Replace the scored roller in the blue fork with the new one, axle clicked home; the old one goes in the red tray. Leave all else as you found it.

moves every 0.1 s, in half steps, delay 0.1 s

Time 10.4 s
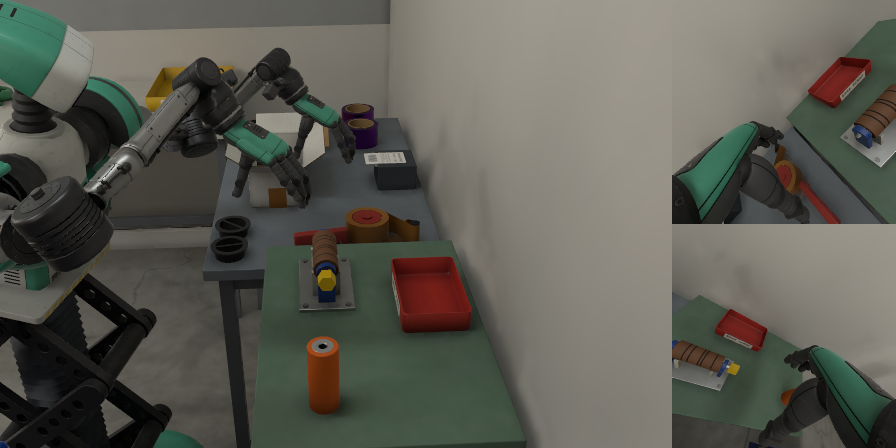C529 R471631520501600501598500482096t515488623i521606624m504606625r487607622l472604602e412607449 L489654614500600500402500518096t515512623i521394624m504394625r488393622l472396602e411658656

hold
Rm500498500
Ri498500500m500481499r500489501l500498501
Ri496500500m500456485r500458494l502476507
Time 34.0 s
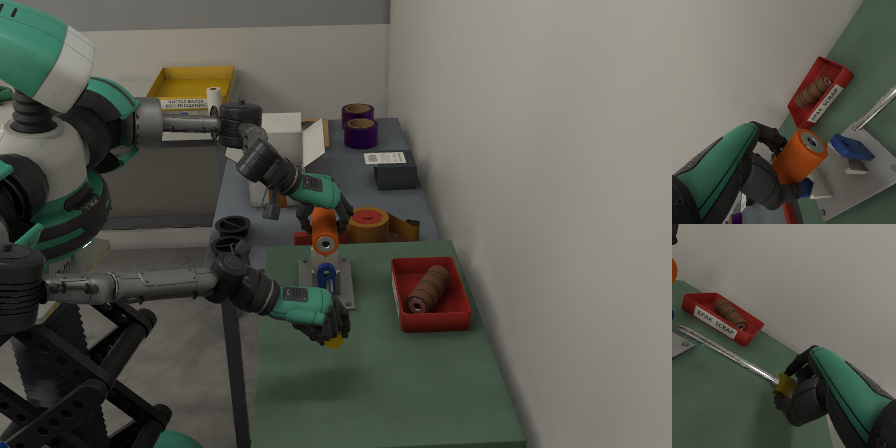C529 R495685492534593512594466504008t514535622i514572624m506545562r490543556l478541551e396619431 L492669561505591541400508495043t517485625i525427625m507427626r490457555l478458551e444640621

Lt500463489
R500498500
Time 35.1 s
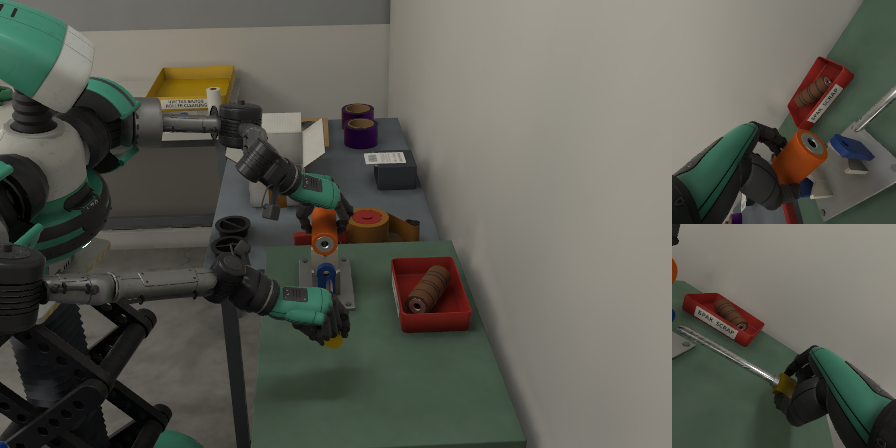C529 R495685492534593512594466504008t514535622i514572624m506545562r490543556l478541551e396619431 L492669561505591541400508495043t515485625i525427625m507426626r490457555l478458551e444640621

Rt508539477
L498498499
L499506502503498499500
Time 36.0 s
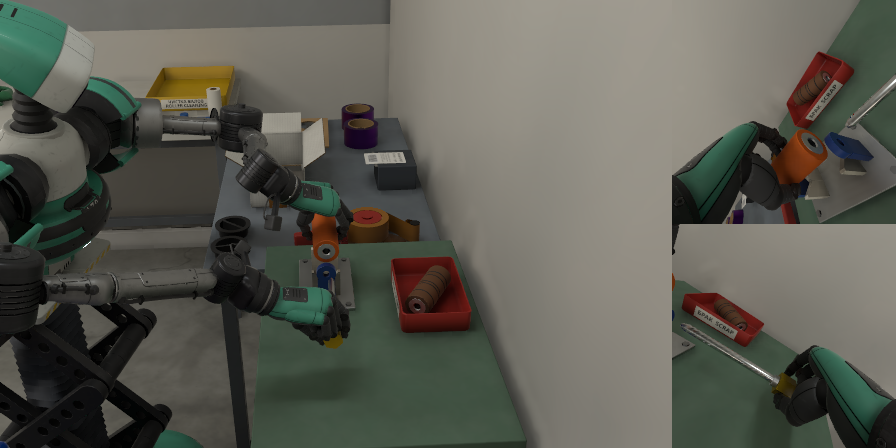C529 R495685492534593512594466504008t515535622i514572624m506545562r490543556l478541551e396619431 L492674561506590543401510493043t516485625i524426626m507426626r490457555l478458551e444642621

L497532501
L498534499
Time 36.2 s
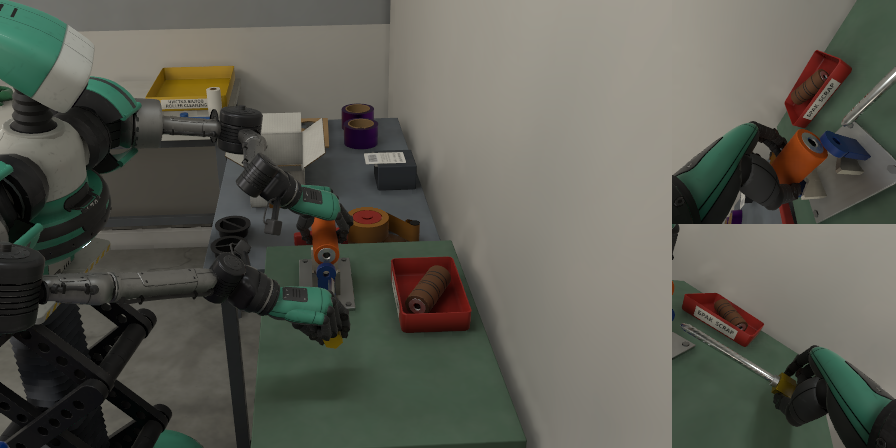C529 R495685492534593512594466504008t515535622i514572624m506545562r490543556l478541551e396619431 L492677561506590544401510493043t516485625i524426626m507426626r490457555l478458551e443644621

L500530500
L498524499
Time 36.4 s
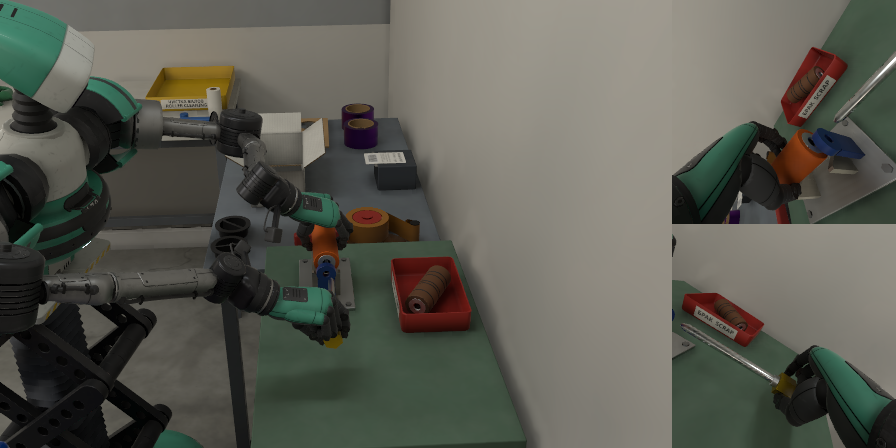C529 R495685492534593512594466504008t515535622i514572624m506545562r490543556l478541551e396619431 L492681561506590543401510493043t516485625i524426626m507426626r490457555l478458551e443645621

L498516499
L498508499
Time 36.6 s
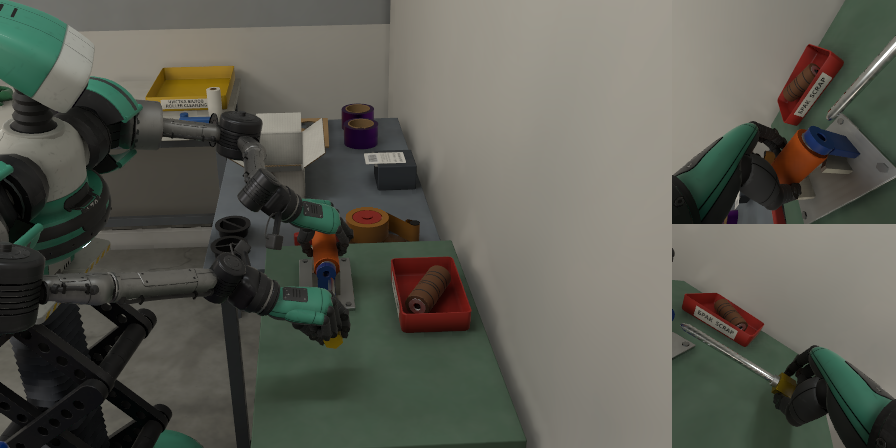C529 R495685492534593512594466504008t515535622i514572624m506545562r490543556l478541551e396619431 L492684561506590544401510493043t516485625i524426626m507426626r490457555l478458551e443646621

L498502499
hold
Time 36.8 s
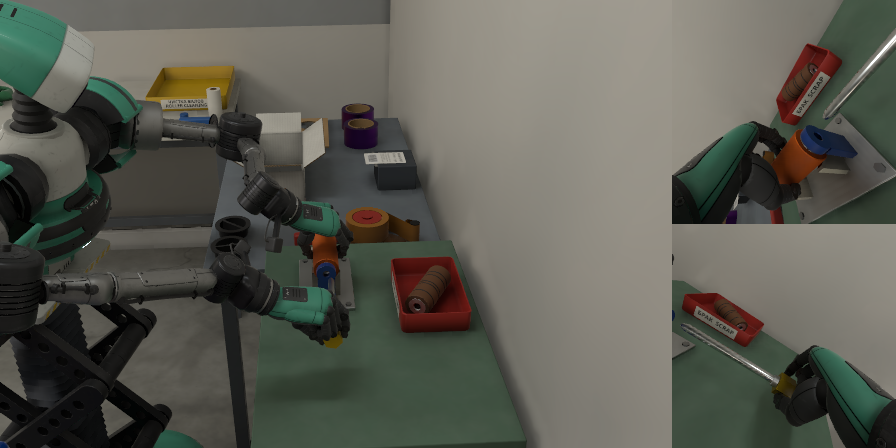C529 R495685492534593512594466504008t515535622i514572624m506545562r490543556l478541551e396619431 L492684561506590543401510493043t515485625i524427626m507426626r490457555l478458551e443646621

hold
Lt501480496i499509498m500510497
Lt501500500i500500501m500501500
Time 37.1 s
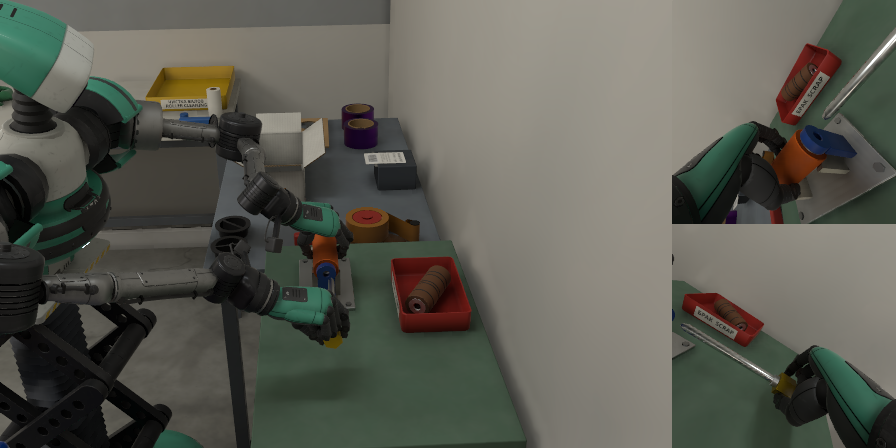C529 R495685492534593512594466504008t515535622i514572624m506545562r490543556l478541551e396619431 L492684561506590543401510493044t515485624i524426626m507426626r490457555l478458551e443646621

Lt500501500i500499500m500499500
Lt500501500i500499500m500499500
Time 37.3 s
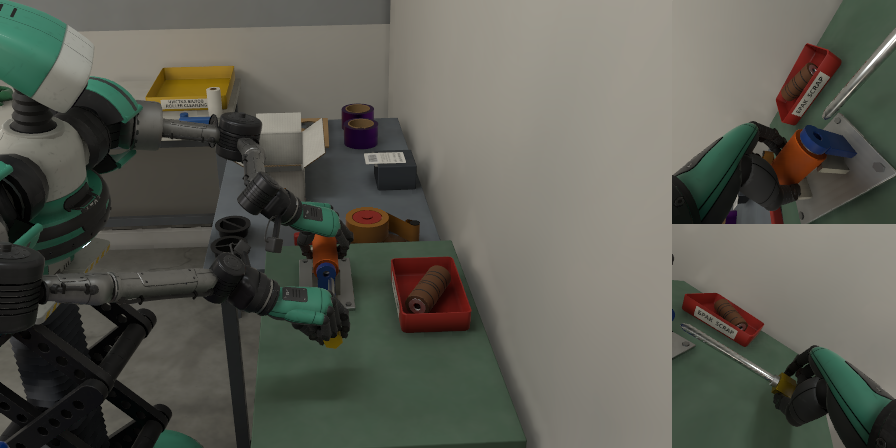C529 R495685492534593512594466504008t515535622i514572624m506545562r490543556l478541551e396619431 L492684561506590543401510493047t515486624i524425626m507424626r490457555l478458551e443646621

Lt500501500i500498500m500498500
L499496502t500502500i500498500m500498500
